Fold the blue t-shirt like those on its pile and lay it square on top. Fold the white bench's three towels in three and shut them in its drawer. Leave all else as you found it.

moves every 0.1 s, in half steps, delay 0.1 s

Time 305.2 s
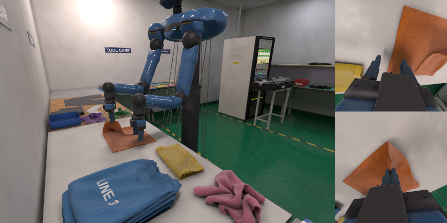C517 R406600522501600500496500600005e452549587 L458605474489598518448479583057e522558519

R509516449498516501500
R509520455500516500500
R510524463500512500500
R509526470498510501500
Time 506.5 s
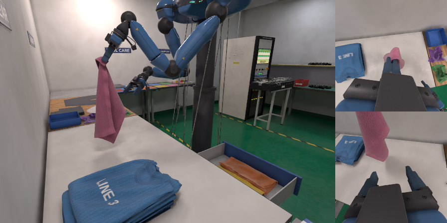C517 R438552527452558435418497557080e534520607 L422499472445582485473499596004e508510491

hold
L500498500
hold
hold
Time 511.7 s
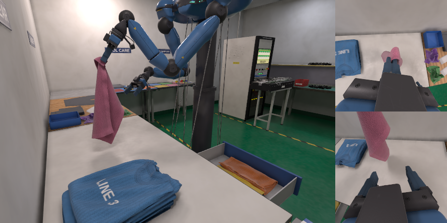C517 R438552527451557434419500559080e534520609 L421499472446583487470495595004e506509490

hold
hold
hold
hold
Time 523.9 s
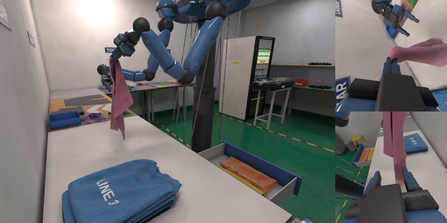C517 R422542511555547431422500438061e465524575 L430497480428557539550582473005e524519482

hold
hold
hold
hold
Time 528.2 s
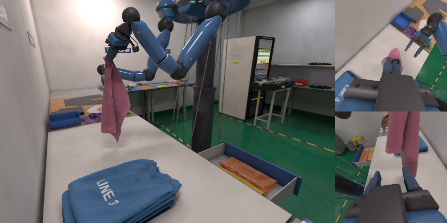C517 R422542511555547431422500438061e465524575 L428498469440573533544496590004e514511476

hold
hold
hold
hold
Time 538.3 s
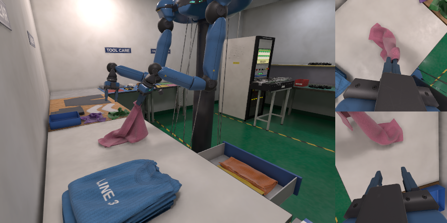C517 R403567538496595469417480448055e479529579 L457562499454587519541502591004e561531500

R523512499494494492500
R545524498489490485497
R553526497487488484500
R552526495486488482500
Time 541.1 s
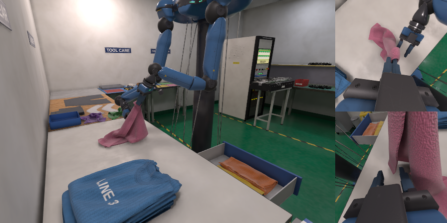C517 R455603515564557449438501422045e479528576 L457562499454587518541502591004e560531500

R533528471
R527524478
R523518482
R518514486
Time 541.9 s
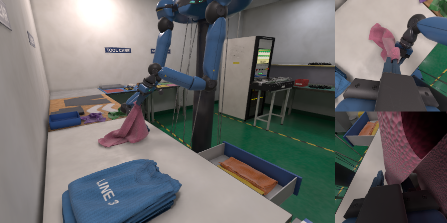C517 R466612505564557449438500422045e478528571 L457562499454587519541502591004e560531500

hold
hold
R502500499500500500490
R502502499500500500490
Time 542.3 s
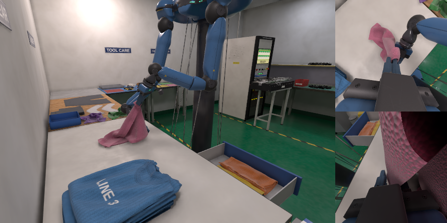C517 R466612505564557449438500422030e478528571 L457562499454587519541502591004e561531500

R502500499500500500490
R500498500500500500490
R501500502500500500503
R501500502500500500495
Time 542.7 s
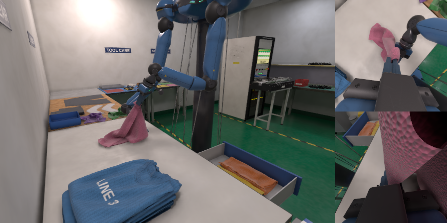C517 R466612505564557449438500422010e478528571 L457562499454587519541502591004e561531500

R502500499500500500495
R502500499500500500495
hold
R500500500
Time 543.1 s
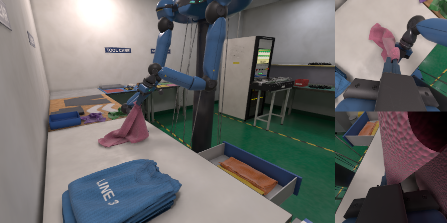C517 R467612505564557449438500422008e478528571 L457562499454587519541502591004e561531500

hold
hold
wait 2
R491490504502504506500 L501488491496502500500
R479482507503510512500 L502478480489504500500
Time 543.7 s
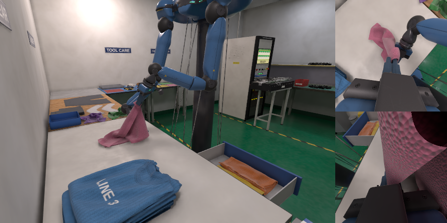C517 R466612505564558449438500422008e478528571 L457562498454587518541503591004e561531500

R475476508502512514500 L501474478489506500500
R473472509501510513500 L501474478489506500500
R473470509503510512500 L499474477487506501500
R471468508504512514500 L496474476487506499500
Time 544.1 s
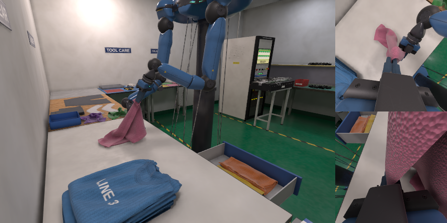C517 R460607507553565445432495427008e486530577 L457556493454588513545510588004e558531500

R468464507501512513500 L496472476488506498500
R467462505501510513500 L494470476489506500500
R467460505502510514500 L494470476487506501500
R468458507504512514500 L494470476487506501500
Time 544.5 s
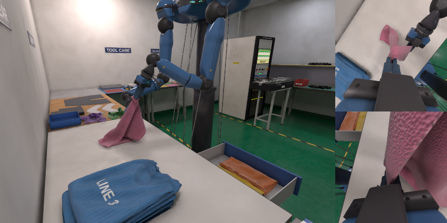C517 R453598508541571443427489433008e492531582 L456550488455589508550518585004e554530499

R466454506504512516500 L492470475487506501500
R464450507506510519500 L492468475487508499500
R459444506506510519500 L489464474485508500500
R457438505506510519500 L486464473486508502500
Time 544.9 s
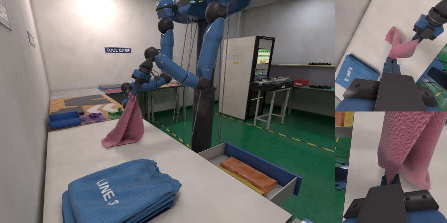C517 R445588510527578443423481439008e497531585 L454543482455589501554526580004e549529497

R457434505507510521500 L486464471486508502500
R457432505507510521500 L486464471487508501500
R456430504507510521500 L485464474487508501500
R454430500507510521500 L483466475486508502500
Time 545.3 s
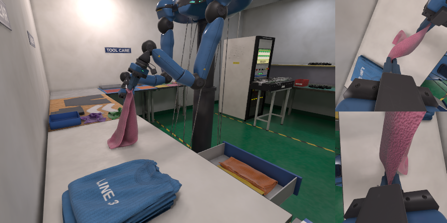C517 R435573512509584446422472443008e498531585 L451535476454589495558534574004e543528496

R458432498507510521500 L483468475486508502500
R460434498506510519500 L481470476486506502500
R461436495505508517500 L482472477487506499500
R462438492506506515500 L482474479488504498500
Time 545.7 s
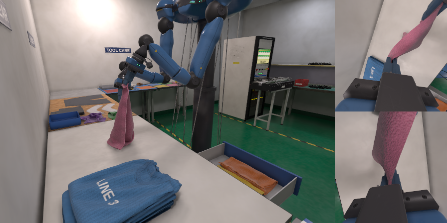C517 R426558511492587451423463448008e494531583 L447528471453587488562542566004e536526494

R464438491505506513500 L481474480490504498500
R464438491505506513500 L481474480490504498500
R464440491507508512500 L481474480490504498500
R464440491505508513500 L480476478488504498500
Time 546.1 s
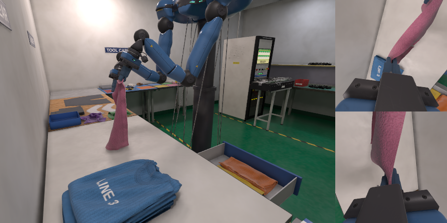C517 R417544510481588456425458449008e487530578 L442522466454587483565546561004e529523492

R466440491505506513500 L480476478488504498500
R466440491505506513500 L479478481490504498500
R466440491505506513500 L479480481490504498500
R465442489505508513500 L479480481488504498500
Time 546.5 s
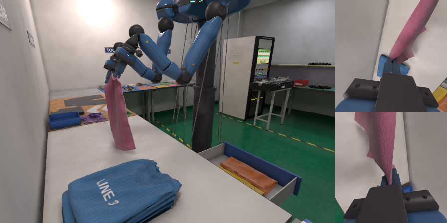C517 R409530508470587461426453451008e478528570 L437517462455587478568549555004e522520490

R466442486505508513500 L479480481489504500500
R468442485505506513500 L479482481491504499500
R470442485505506513500 L479484481490504498500
R472448486505506511500 L480486483488504498500
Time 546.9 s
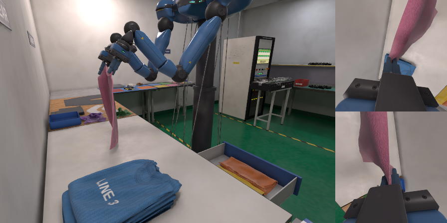C517 R402518504460586468428449453008e470523562 L432513458455586474570552550004e517516489

R483468492503504507500 L489490489
R495488498
L502500499
hold
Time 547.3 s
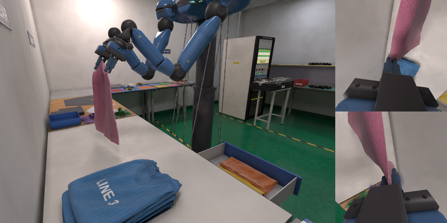C517 R399512502455585471429447453008e466520556 L430512456455585471571553547004e514514488

hold
hold
hold
hold
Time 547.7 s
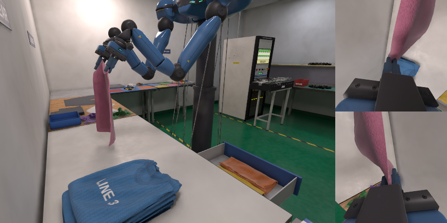C517 R399512503455585471429447453008e466520556 L430511456455585471571553547004e514514488

hold
hold
hold
hold
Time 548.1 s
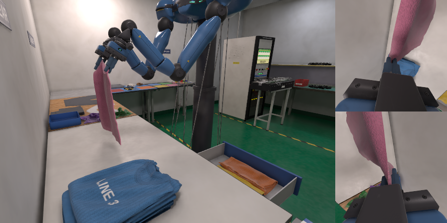C517 R399512503455585471429447453008e466520556 L430511456455585471571553547004e514514488

hold
hold
hold
hold
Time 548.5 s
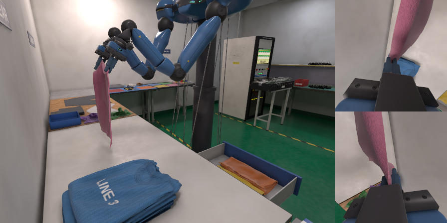C517 R399512502455585471429447453008e466520556 L430511456455585471571553547004e514514488

hold
hold
hold
hold
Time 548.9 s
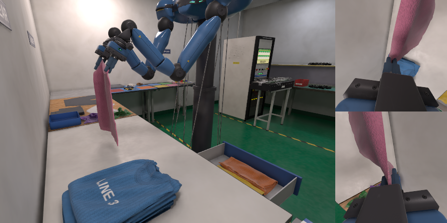C517 R399512503455585471429447453008e466520556 L430511456455585471571553547004e514514488

hold
hold
hold
hold
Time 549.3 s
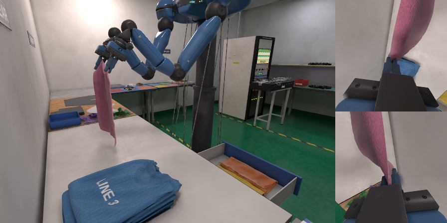C517 R399512503455585471429447453008e466520556 L430511456455585471571553547004e514514488

hold
hold
hold
hold
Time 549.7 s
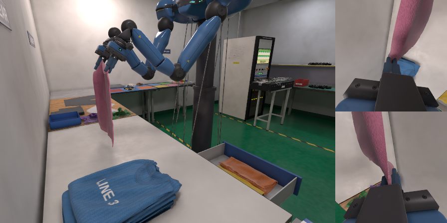C517 R399512503455585471429447453008e466520556 L430511456455585471571553547004e514514488

hold
hold
hold
hold
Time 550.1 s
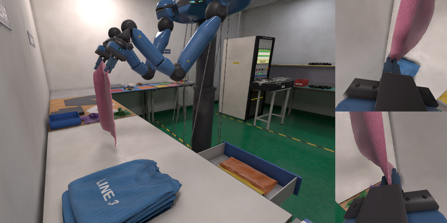C517 R399512503455585471429447453008e466520556 L430511456455585471571553547004e514514488

hold
hold
hold
hold
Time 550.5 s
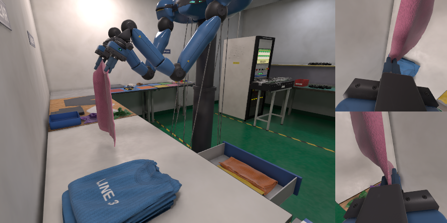C517 R399512503455585471429447453008e466520556 L430511456455585471571553547004e514514488

hold
hold
hold
hold
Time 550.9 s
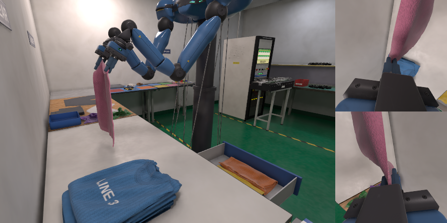C517 R399512503455585471429447453008e466520556 L430511456455585471571553547004e514514488

hold
hold
hold
hold
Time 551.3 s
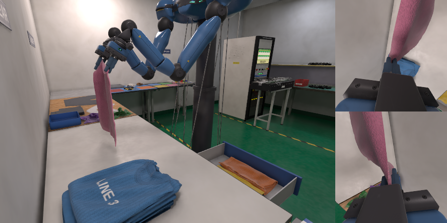C517 R399512503455585471429447453008e466520556 L430511456455585471571553547004e514514488

hold
hold
hold
hold
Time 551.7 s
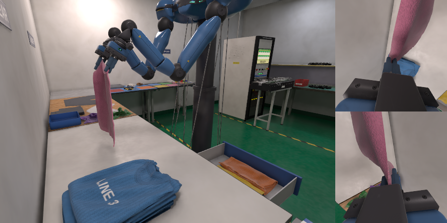C517 R399512503455585471429447453008e466520556 L430511456455585471571553547004e514514488

hold
R476508484499498498500 L477502482499500498500
R454516468 L451504466
R448522464501500497500 L446506464501498497500
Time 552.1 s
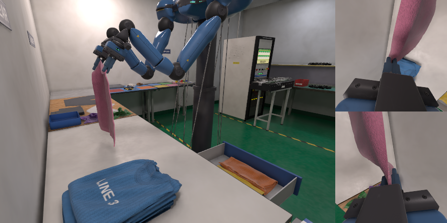C517 R395513500456585471429447453008e464519556 L426511454456585471571553547004e513513487

R453524466 L452510468
R462524473499500498500 L461510475499500498500
R474522480499500498500 L473508483499502498500
R485522489 L485508489502502499500
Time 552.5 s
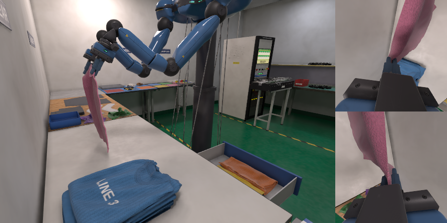C517 R385518493457586472428449453008e459515552 L416514447458586471572551548004e506507484

R491522495499498498500 L491510495502500499500
R500526500501498497500 L500516500501500497500
R506526504503500497500 L507520506
R515528509 L514526512503502497500
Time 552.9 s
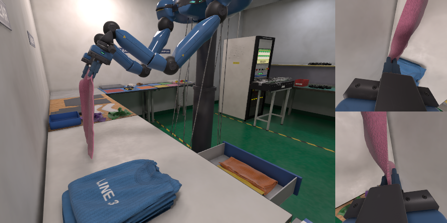C517 R384524492459587473428451452008e459515552 L414517446459587472573549548004e504505483

R520528511501500497500 L521530513502500495500
R523530514503500497500 L526532515502500495500
R525530518503500497500 L528534519503500497500
R528532521502500495500 L528534521503500497500
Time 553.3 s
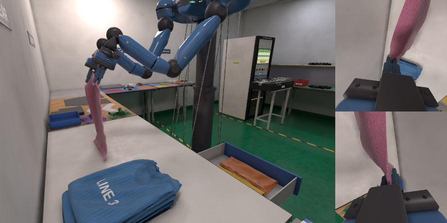C517 R388530495461589475426454451007e462518555 L419524449462589474574546549004e508509484

R530534520502500495500 L531536522504502494500
R534538523504500494500 L536538524504502494500
R538540527504500494500 L540540528504500494500
R543542530504500494500 L544542531504500494500
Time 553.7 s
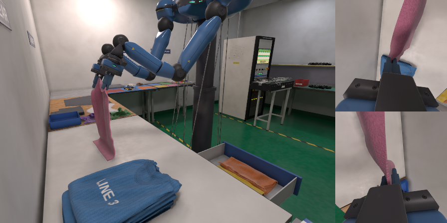C517 R395538500465591477424458450007e468522559 L426532454465591477576542550004e515515487

R546542531504500494500 L546542532504500494500
R546542532504500494500 L548544532504500494500
R548542532504500494500 L548544532503500492500
R545542529504500494500 L548544532504500494500
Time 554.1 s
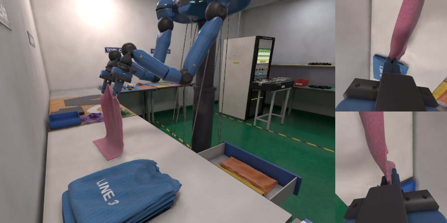C517 R406548507469593479423463449007e477526566 L437542461469593479577538551004e524521491

R543542530504500494500 L546544531504500494500
R543542530 L543544530504500494500
R542542528503500497500 L543542530504500494500
R540542528504500494500 L543542530
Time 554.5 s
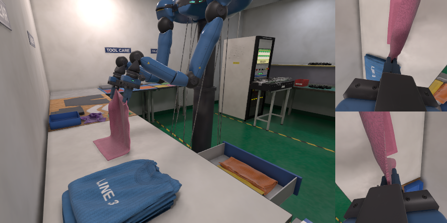C517 R415558513472594481422466448008e486529574 L447552468473594481579533552004e535525494

R540542528 L543544530503500497500
R542542528503500497500 L542544528504500494500
R542542528502500495500 L542544528
R540542527502500495500 L540542528503500497500
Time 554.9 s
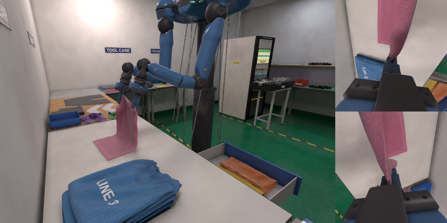C517 R425567519475595484421470447008e494531582 L456562474476595483579530553004e545529497

R538540527503500497500 L540540527505502496500
R537538526503500497500 L540540527504500494500
R537538526502500495500 L537538526502500495500
R537536526502500495500 L537536526503500497500
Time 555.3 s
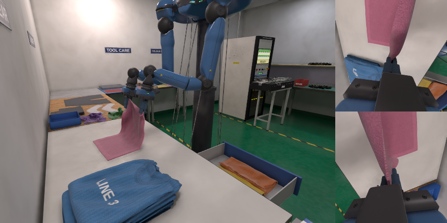C517 R433576525478596485420473447008e501531589 L465571480478597485580526553004e555530500

R536534524503500497500 L536534524503500497500
R536534524503500497500 L536534524
R534532523 L536532524503500497500
R534530523501500497500 L534530523503500497500
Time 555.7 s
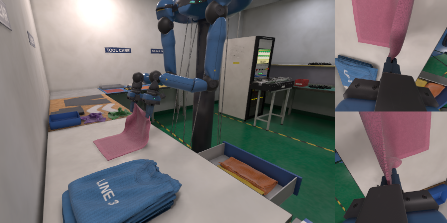C517 R441584530480597487419476446007e507530595 L474579486480597486581524554004e563531501

R531530522503500497500 L531530522503500497500
R530528520503500497500 L530528520503500497500
R527524517503500497500 L528524519503500497500
R524522516 L524522516503500497500
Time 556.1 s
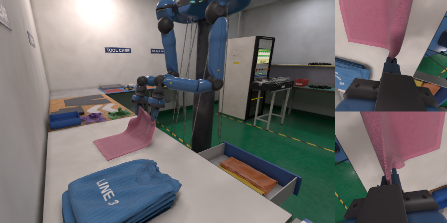C517 R448591535482598488419479446007e511529600 L480586490482598488581521554004e570531501

R521520515501500497500 L521520515
R519518514500500496500 L519520514501500497500
R518516512500500496500 L518518512503500497500
R515516511503500497500 L515514511503500497500
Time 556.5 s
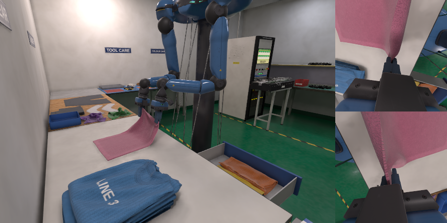C517 R453595538484598489418481446007e514528604 L485590493484598489582519554004e574530501

R513514510 L513512510
L509508505501500497500
R503500501
hold
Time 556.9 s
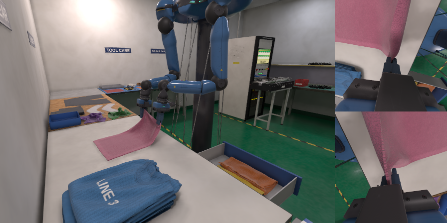C517 R455598539485598490418482446007e515527605 L487593495486598490582517555004e576530501

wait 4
R500500500
R496500495503498497500 L496500495501500497500
R484502487506492493500 L483504485504498494500
R474506480509486490500 L473508477505496491500
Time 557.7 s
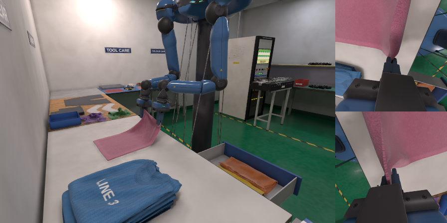C517 R455598539486599491418483445007e514527604 L487592495486599491582517555004e575530501

R473510477510484487500 L469510472507496491500
R472512475510484487500 L469512472507496491500
R473512477510486487500 L469514474505494491500
R474512479510486487500 L469516474505496491500
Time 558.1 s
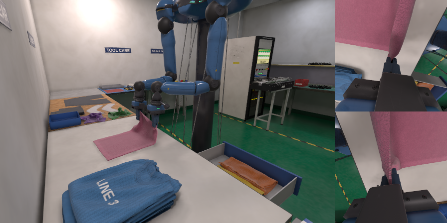C517 R449600534495600496424494435007e506530594 L481595489493600495581509558004e564531501

R473516477512484488500 L469520474507498491500
R472522475512484488500 L469524474507498491500
R470526476514486487500 L467530473507496491500
R471526478515486489500 L467534473507496491500
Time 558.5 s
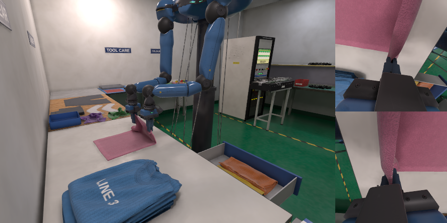C517 R443604529505600505432507427007e494531582 L474600483500600500580500560004e551530498

R476526480513484490500 L473534477507498491500
R482526484511486489500 L480532483508498492500
R486522488509490492500 L484528487506498493500
R490522491507492497500 L487526490
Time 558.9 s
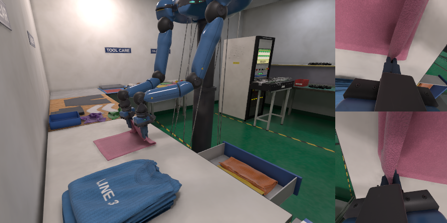C517 R437610524512598516442520421007e483528570 L467608478507600505579491561004e538526494

R492522491506492498500 L489526489503500497500
R492522492505492496500 L490526491503500497500
R492522492505492496500 L491526493503500497500
R493522494506492498500 L493528494503500497500
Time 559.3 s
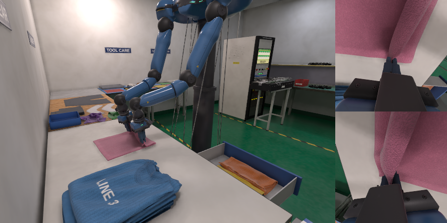C517 R435615522514596522448526419007e476525562 L464614476510599508578487561004e529523491

R494520496506492498500 L494526496503500497500
R499516498505492496500 L497522497503500497500
R502508499
L500502500
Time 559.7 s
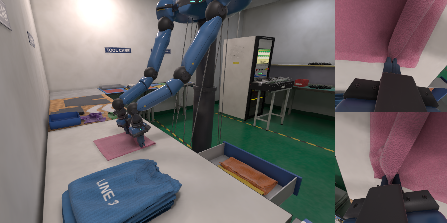C517 R434620521516595527453531417008e470521556 L463620475513599510578484561004e520518488

hold
hold
hold
R500504500492500506510
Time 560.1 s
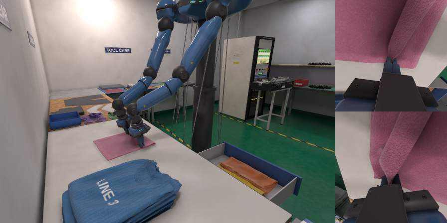C517 R434620521516595527454531417008e470521555 L463620475512599510578484561004e519517488

R500506500482500510522
R499504498475500513500
R497504493474502515527
R493500490476504515500
